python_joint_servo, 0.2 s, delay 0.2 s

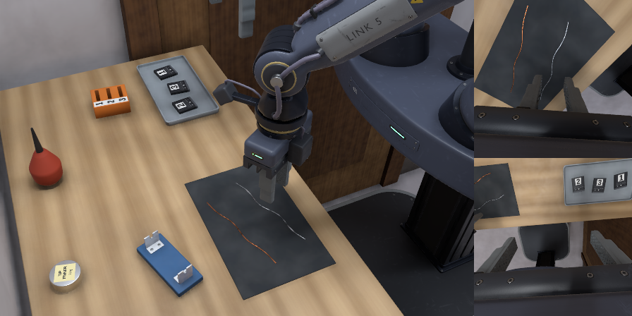R joints -21 21 3 95 -20 73 31, 430 -114 234, 0 0 -100, 0 -100 0, 110. L joints -8 40 8 103 -34 48 -18, 455 113 60, 0 0 -100, -85 -53 0, 32. Torso joints 485. Camera 728 575 631, -30 -66 -69, -91 41 1
right.servo_j([-0.360, 0.365, 0.059, 1.662, -0.356, 1.280, 0.547])
right.gripper.move(0.110)
left.servo_j([-0.140, 0.691, 0.145, 1.797, -0.597, 0.843, -0.315])
left.gripper.move(0.032)
torso.move(0.485)

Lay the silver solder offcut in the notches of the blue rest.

left.servo_j([-0.128, 0.749, 0.122, 1.800, -0.623, 0.779, -0.303])
left.gripper.move(0.021)
